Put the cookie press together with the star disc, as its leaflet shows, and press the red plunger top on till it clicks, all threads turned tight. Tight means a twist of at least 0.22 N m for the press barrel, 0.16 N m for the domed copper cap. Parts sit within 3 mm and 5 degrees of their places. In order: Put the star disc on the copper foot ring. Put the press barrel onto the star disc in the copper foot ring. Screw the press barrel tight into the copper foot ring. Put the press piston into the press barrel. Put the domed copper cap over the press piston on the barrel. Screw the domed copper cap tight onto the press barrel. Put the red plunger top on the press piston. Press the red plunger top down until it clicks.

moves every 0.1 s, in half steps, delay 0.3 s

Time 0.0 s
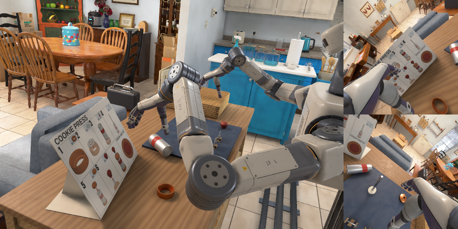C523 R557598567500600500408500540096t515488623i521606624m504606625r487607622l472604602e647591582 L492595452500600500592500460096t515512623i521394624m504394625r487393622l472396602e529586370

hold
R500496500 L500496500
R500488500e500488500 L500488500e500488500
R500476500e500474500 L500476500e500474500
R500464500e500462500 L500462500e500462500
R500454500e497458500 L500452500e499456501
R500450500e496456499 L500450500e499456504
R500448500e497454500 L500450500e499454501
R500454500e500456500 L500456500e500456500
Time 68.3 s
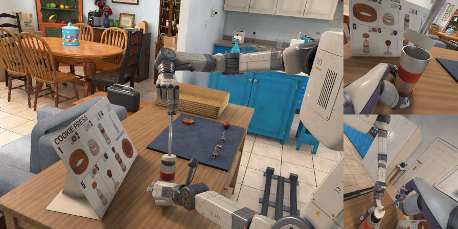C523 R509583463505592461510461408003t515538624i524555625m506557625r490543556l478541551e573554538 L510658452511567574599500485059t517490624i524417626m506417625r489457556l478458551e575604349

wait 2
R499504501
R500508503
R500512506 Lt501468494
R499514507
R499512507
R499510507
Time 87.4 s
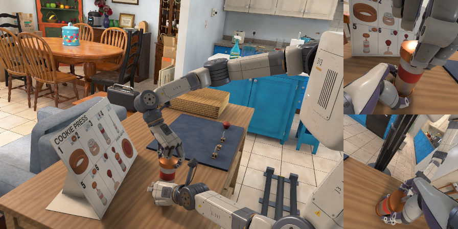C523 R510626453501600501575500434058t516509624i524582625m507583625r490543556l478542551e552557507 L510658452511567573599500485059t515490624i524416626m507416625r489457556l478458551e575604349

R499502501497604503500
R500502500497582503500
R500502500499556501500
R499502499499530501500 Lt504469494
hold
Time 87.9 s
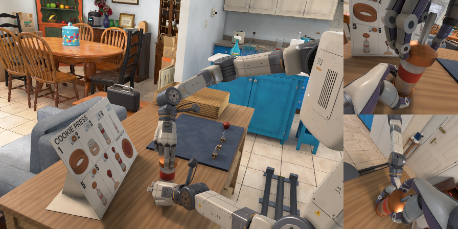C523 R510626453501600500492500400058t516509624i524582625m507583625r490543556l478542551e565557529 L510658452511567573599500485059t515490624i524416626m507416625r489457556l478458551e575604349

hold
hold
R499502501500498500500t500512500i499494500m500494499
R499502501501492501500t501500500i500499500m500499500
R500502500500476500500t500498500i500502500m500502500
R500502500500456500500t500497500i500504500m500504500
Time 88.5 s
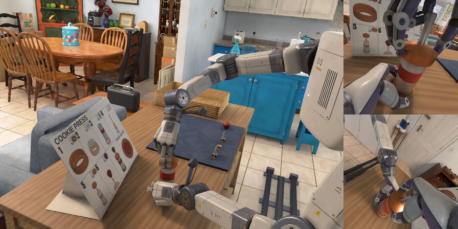C523 R510626453501600499473499404058t516509624i524582625m507583625r490543556l478542551e568555533 L510658452511567573599500485059t516490624i524416626m507416625r489457556l478458551e575604349

R500502500500430500500t499495500i500508500m500508500r500499502l500499501
R500502500500404500500t499495500i500507500r500497504l501497503
R500500500500392500500t499498500i500504500m500503500r500499505l500499504
R499498499500388500500t499501500r500499503l500499503
R500498500500390500500r500500502l501499505
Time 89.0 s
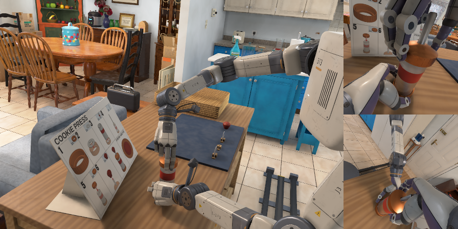C523 R510627454500600500510500400070t516503625i524588625m507589625r490542557l478541551e565557529 L510658452511567573599500485059t516490624i524416626m507416625r489457556l478458551e576604349

R500500500503390500500r500500502l501499504
R499500501503392500500r500500502l501500504
R499498501503390500500r500500502l500500502
R499498501503388500500r500500502
R499500501503390500500r500500502
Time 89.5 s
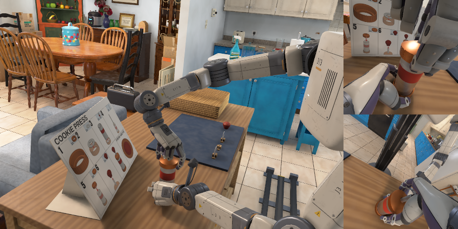C523 R510627454500600499587500451072t515503625i524591625m507590625r490541562l479539558e552557507 L510658452511567573599500485059t516490624i524416626m507416625r489457556l478458551e576604349

R499500501501390501500 Lt502469494
R499500501501390501500r500499501
R497498500501388501500r500499501
R497500500501390501500
R497500500501390501500
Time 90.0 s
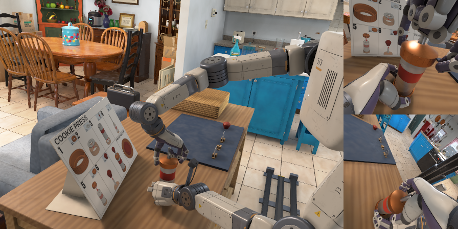C523 R510627454500600499590500543072t515503625i524591625m507590625r490541565l479539560e545553490 L510658452511567574599500485059t516490624i524416626m507416625r489457556l478458551e576604349

R500500500501392501500
R500500500501392501500
R500500500500394500500
R500500500500394500500
R501500499500396500500
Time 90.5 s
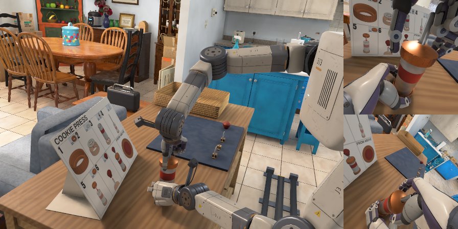C523 R509627454499600500514500599072t515503625i524591625m507590625r490540566l479539560e544545491 L510658452511567574599500485059t516490624i524416626m507416625r489457556l478458551e576604349

R501500499500420500500
R500500500500444500500
R500500500500472500500
hold
hold
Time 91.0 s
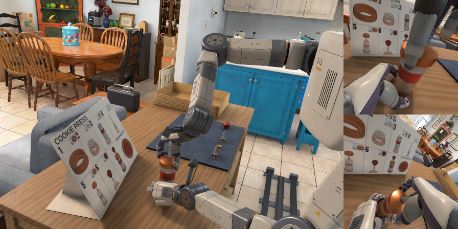C523 R509627454499600500437500577072t515503625i524591625m507590625r490540566l479539560e545535501 L510658452511567573599500485059t516490624i524416626m507416625r489457556l478458551e576604349

hold
R499500501500504500500t500510500i500494500m500490500
hold
R499500499500504500500t500504500i500494500m500495500
R499500499500508500500t500497500i500494500m500501500
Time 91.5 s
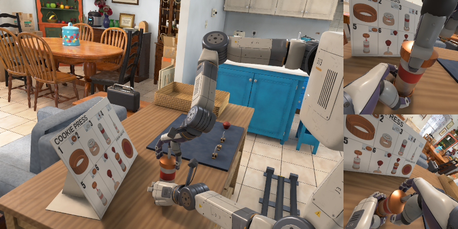C523 R509627454500600500431500572072t515503625i524590625m507590625r490540566l479539560e546534503 L510658452511567573599500485059t516490624i524416626m507416625r489457556l478458551e576604349

R500500500500522500500t501512499i499494500m500493499r500500499l500500499
R500500500500540500500t502528496i499489499m499487497r500500497l501500497
R500500500500568500500t504539492i498485498m499482495
R500500500500592500500t503536493i498484498r500500497l501501497
R500500500500606500500i498482498m500481496r500500497l501501497
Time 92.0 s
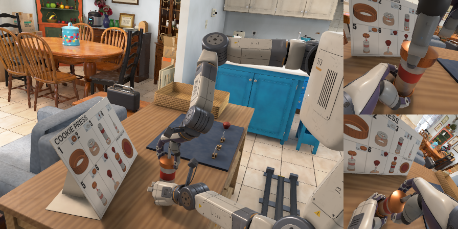C523 R509627454499600500439500580060t514508624i524583625m506583625r490540565l478539559e545535501 L510658452511567573599500485059t515490624i524416626m507416625r489457556l478458551e575604349

R500500500500610500500t503532494i499483498m501482496r500500497
R500500500501608499500t502529495i499486498m501485497r500500497l500500498
R500500500500608500500t502525497i499488499m500487498r500501497l500500498
R501500501500608500500t502522497i498490499m500488498l500500498
R501502501500608500500t502520498i498491499m500489498r500501498l500501498
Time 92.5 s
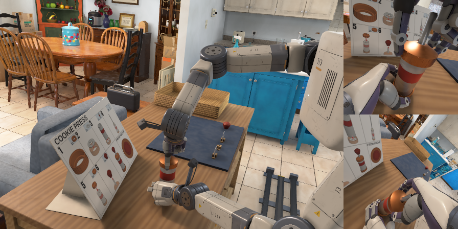C523 R509627454499600500519500598058t515509624i524582625m506583625r490540560l479540554e544544492 L510658452511567573599500485059t515490624i524416626m507416625r489457556l478458551e575604349

R501502501499610499500t502519498
R500500500499610501500r499501499l500501499
R499502501499610501500t501523497i499489499m500487498l500501499
R499502501499610501500t501525496i499488499m500486497r500501499
R501502501500610500500t501526496i499487499r500502499
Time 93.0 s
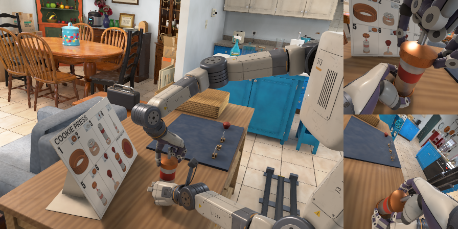C523 R510627454500600501591499541059t515509624i524583625m506583625r490541557l479541552e545553488 L510658452511567573599500485059t515490624i524416626m507416625r489457556l478458551e575604349

R500502500500608500500
R500500500499608501500
R500500500499608501500t502525497e547510601
R500502500499608501500
R500502500499610501500
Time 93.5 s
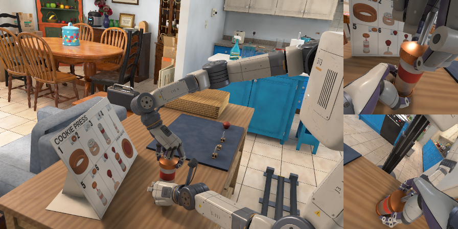C523 R510627454501600501586500449058t515510624i525583625m506583625r490543556l478541551e550558502 L510658452511567573599500485059t515490624i524416626m507416625r489457556l478458551e575604349

R500502500499610501500t501523497i498488499m500487498
R500502500499602501500
R500500500499580501500
R501500499499556501500
R500500497499530501500
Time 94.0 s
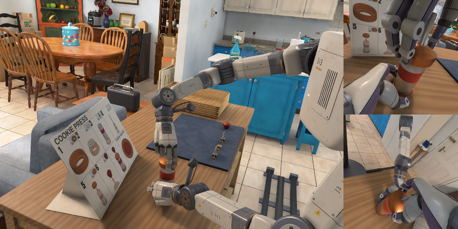C523 R510627454501600500508500400058t515509624i524583625m506583625r490543556l478541551e563559525 L510658452511567573599500485059t516490624i524416625m507416625r489457556l478458551e575604349

hold
hold
hold
R500500500500498500500t500512499i499494500m500494499
R500500500500492500500t499500500i500500501m500499500
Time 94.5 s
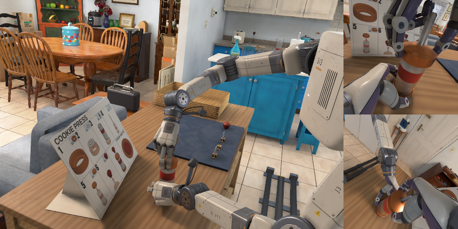C523 R510627453500600500473500404058t515509624i524582625m506583626r490543556l478541551e569557533 L510658452511567573599500485059t516490624i524416625m507416625r489457556l478458551e575604349

R500500500500478500500t500498500i500502500m500502500
R500500500500458500500t500496500i500504500m500504500
R499502501500430500500t500494500i500507500m500507500r500499502l500499501
R499502501500406500500t500496500r500500504l500498505
R500500500500392500500t500499500r500499505l500499504
R500498500500388500500r500499503
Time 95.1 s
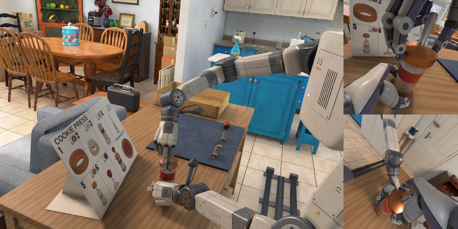C523 R510627453500600500494500400066t515505624i524586626m506586626r490543556l478541551e567558531 L510658452511567573599500485059t516490624i524416625m507416625r489457556l478458551e576604349

R500500500501388499500i499500500r500497504l501499504
R500500500501388499500l501499504
R500500500503390500500r500499503l501499504
R499500501503390500500r500500502
R499500501503390500500l500500501
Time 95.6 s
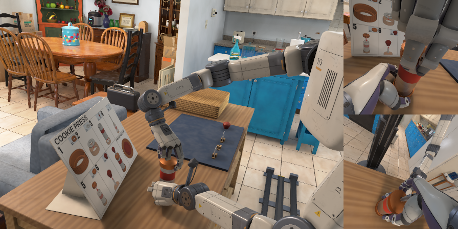C523 R510627454500600499576499435073t515503624i524591626m506591626r490540563l478539557e555559512 L510658452511567573599500485059t515490624i524416625m507416625r489457556l478458551e576604349

R497500503503390500500r500500501
R499500501501388501500
R499500501503390503500
R499500501503392503500
R497500500501392501500
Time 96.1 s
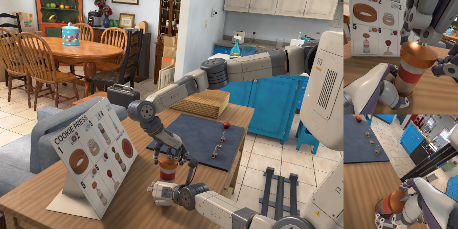C523 R510627454501600499597500526073t515503624i523591626m506591626r490540565l479539560e546555491 L510658452511567573599500485059t516490624i524416625m507416625r489457556l478458551e576604349

R497500500501390499500
R499500501503390500500
R500500500501390501500
R500500500500392500500
R500500500500394500500
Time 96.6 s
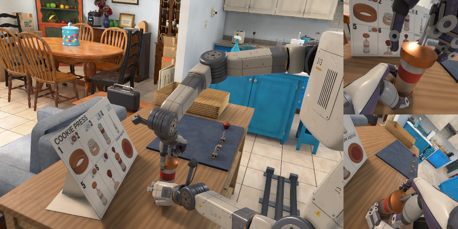C523 R509627454500600500534500594073t515503624i523591626m506591626r490540566l479539560e544548489 L510658452511567573599500485059t516490624i524416625m507416625r489457556l478458551e576604349

R500500500500398500500
R501500499500418500500
R501498499500444500500
R499500499500472500500
hold
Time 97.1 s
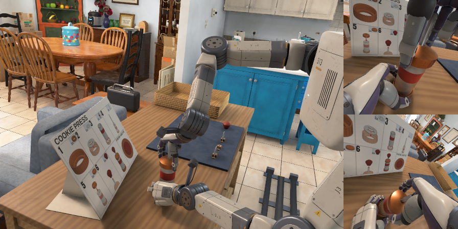C523 R509627454499600500445500583073t515503624i523591626m506591626r490540566l479539560e545538499 L510658452511567573599500485059t515490624i524416625m507416625r489457556l478458551e576604349

R500500500
hold
R500500500500500500500
Rt500510500i500490500m500490500
R499500501500502500500
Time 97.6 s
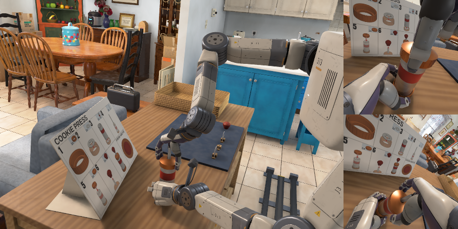C523 R509627454499600500431500572073t515503624i523591626m506591626r490540566l479539560e546534502 L510658452511567573599500485059t515490624i524416625m507416625r489457556l478458551e576604349

R500500500500506500500t500504500m500495500
R500500500500506500500t500505500i500500499m500498499
R500500500500514500500t501520498i499494499m500491498r500501498l500501498
R500500500500528500500t503534494i499487498m500485496r500500497l501500497
R499500501500554500500t503537492i499483498m500482495r500500497l501501497
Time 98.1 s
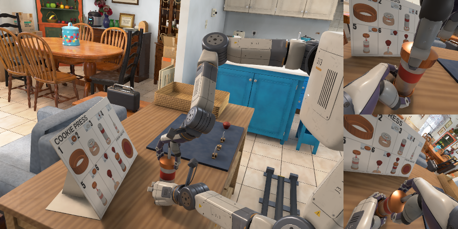C523 R509627454499600500432500574061t515507624i524583626m506584626r490540566l479539560e546535502 L510658452511567573599500485059t515490624i524416625m507416625r489457556l478458551e576604349

R499500501500582500500i499482498m500480495r500500497l501501497
R499500501500602500500t503533493i498483498m500481496r500500497
R500500500500608500500t503529495i498486499m500484497r500500497l500500498
R500500500500608500500t503525496i498488499m499486497r500500497l500500498
R501500501500608500500t503520497i499491499m499488498l500500498
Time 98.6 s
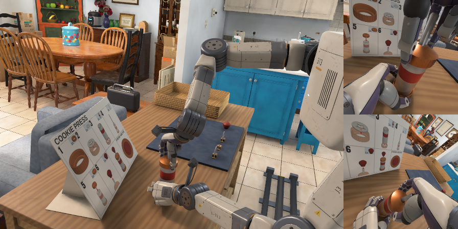C523 R509627454499600500471500596057t514510624i524582625m506584625r490540561l479540556e544539497 L510658452511567573599500485059t515490624i524416625m507416625r489457556l478458551e575604349

R501500501500610500500t502517498i499492499m500490498r500501498l500501498
R500500500500608500500t501515499i499493500m500491499l500501498
R500500500499608499500r500501499
R500500500500608500500t501518498i499492499m500490498r499501499l500501499
R501502501500608500500t502523497i499489499m500487498
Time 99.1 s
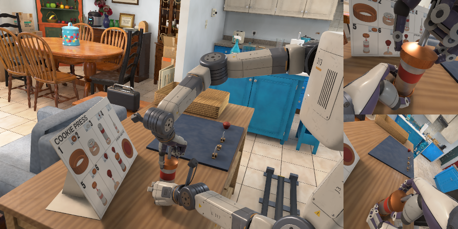C523 R510627454499600501562500578058t515510624i524583625m506584625r490541558l479541552e544550489 L510658452511567573599500485059t515490624i524416625m507416625r489457556l478458551e575604349

R500502500499608501500t502527496i499487499m500485497r500501499
R500502500499610501500r500502499
R500502500499610501500e523512579
R500502500500608500500t501526496i499488499m500486497
R500502500500608500500
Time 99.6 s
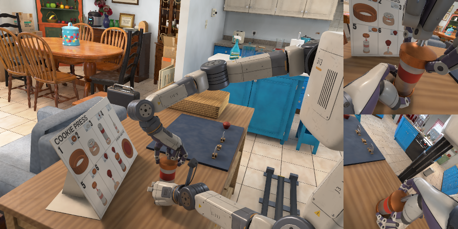C523 R510628454500600501600500494058t516510624i524582625m506583625r490542556l478542551e547556492 L510658452511567573599500485059t515490624i524416625m507416625r489457556l478458551e575604349

R500502500499610501500
R500502500499610501500t501525497
R500502500499610501500
R500502500499608501500t501524497i499489499m500487498
R500502500499596501500
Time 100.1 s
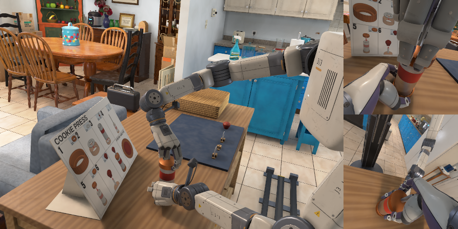C523 R510628454501600501553500415058t516510624i524582625m506583625r490543556l478542551e556559514 L510658452511567573599500485059t516490624i524416625m507416625r489457556l478458551e575604349

R500500500499570501500t504523497i498490499 Li498517498m499515497
R497500500499542501500t507522497
R497500500499520501500i498491499 Lt504468494i498518498m499516496
Rt510521497m498487497
Rt511521498
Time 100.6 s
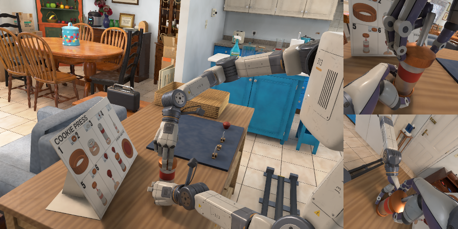C523 R510628453501600499479500402058t511510624i525582625m508584626r490543556l478542551e568558532 L510658452512567573599500485058t514489624i524416625m507416626r489457556l478458551e575603349

Ri497492499
Rt508516499i498494500m499491499 Lt506467493i498519497m499517496
Rt502505500i499498500m500497500
R497498500t499499500i500501500m500501500
R497492500t499497500i500503500m500503500
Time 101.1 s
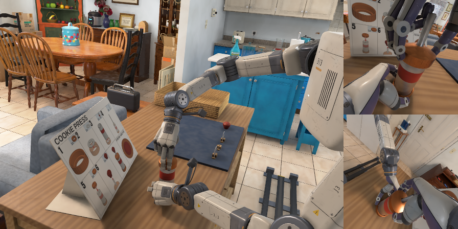C523 R510628453500600499475499403058t512509624i525581625m507584625r490543556l478542551e569558533 L510658452512567573599499484058t514489624i524416626m506416626r489457556l478458551e574603348

R500484500501502499500t500496500i500505500m500505500
R501466501t502493500i500510500m500508500r500498503l501498502
R504452501t503495500i499507500m499505500r500499503l500499503 Lt502468494i498517498m499515497
R512440508500492500500t503498500m499502499r500498506l500498505
R529440515500482500500i499500500r500499504l500499504
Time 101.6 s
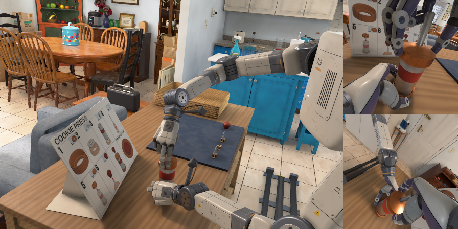C523 R510625453501600499474499404067t511505624i525586625m508588626r490543556l478542551e569557533 L510658452511567573599500485058t517490624i524416625m506416625r489457556l478458551e575604349

R551446532500466500500t501501500 Lt502469494m500514497
R572458548500454500500r500500502l501500502 Li499516498
R581472562500448500500r500500502 Lt502470494
R585482573500446500500r500500502l500500502
R580492582501448499500r500500502 Lt503470495
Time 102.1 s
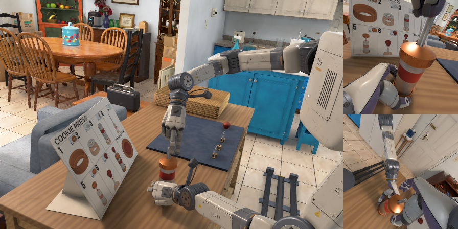C523 R517611458500600500489500401075t514502624i524592625m507592625r490541562l478539557e572551538 L510658452511567574599500485058t516490624i524416625m506416625r489457556l478458551e575604349

R574498588500452497500t501500500l500500501
R569502591500458497500
R566504594500460497500r500499501
R564506600501462499500
R561508600501464499500 Lt503469494
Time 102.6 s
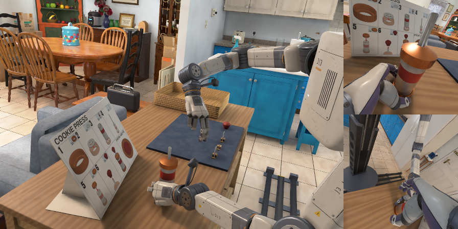C523 R537608477500600499533500405074t515502624i524592625m507592625r490541565l478539559e586547549 L510658452511567574599500485059t516490624i524416625m507416625r489457556l478458551e576604349

R558510603501466499500
R556510603501468499500
R553512603501470499500 Lt503467493i498517498m499515497
R551514605501470499500
R549514605501472499500
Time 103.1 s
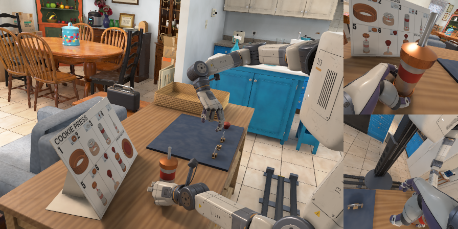C523 R553609502499600500560500420074t515502624i524592625m507592625r490540566l478539559e602543557 L510658452511567573599500485059t516490624i524416625m507416625r489457556l478458551e575604349

R547514606501474499500
R547514606501474499500
R546516605501474499500
R544516607501476499500 Lt503468494m499514497
R544518607500476500500
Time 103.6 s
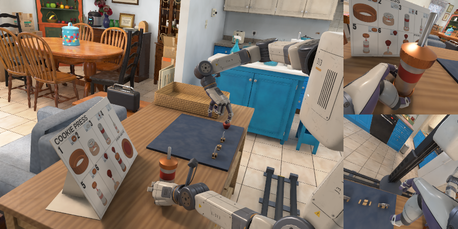C523 R566612529500600500578500437074t515502624i524592625m507592625r490540566l478539559e616539560 L510658452511567574599500485058t516490624i524416625m506416625r489457556l478458551e575604349

R543518608500478500500
R542520607503478500500 Lt502469494i498516498
R540520605503478500500
R539522604501478499500
R540526605501478499500
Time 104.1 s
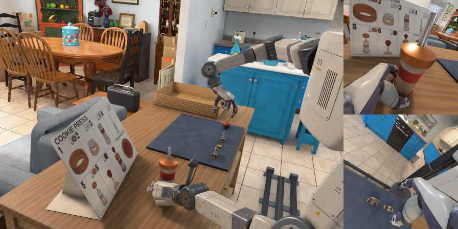C523 R577617556500600499589500455074t515502624i524592625m507592625r490540566l478539559e625535561 L510658452511567574599500485058t516490624i524416625m506416625r489457556l478458551e575604349

R539530607501480501500
R537534603501480501500
R536538601503480500500
R532546593503482500500
R527554583501484501500e462522498
